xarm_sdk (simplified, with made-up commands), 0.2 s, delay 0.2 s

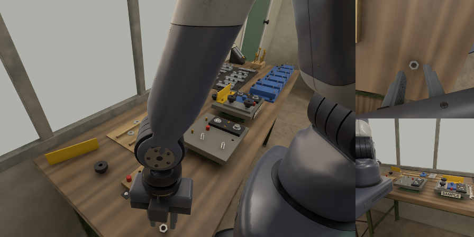R 298 193 39, 0 1 -100, -87 -49 0, 32. Base. Camera 157 352 438, 48 -69 -54, -81 -58 2
arm.set_servo_cartesian([297.6, 193.2, 38.6, -179.8, 0.3, -60.9])
arm.set_gripper_position(245)
base.move(0.0, 0.0, 0.0)

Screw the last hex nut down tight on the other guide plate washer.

arm.set_servo_cartesian([298.3, 192.8, 36.8, -179.8, 0.3, -60.8])
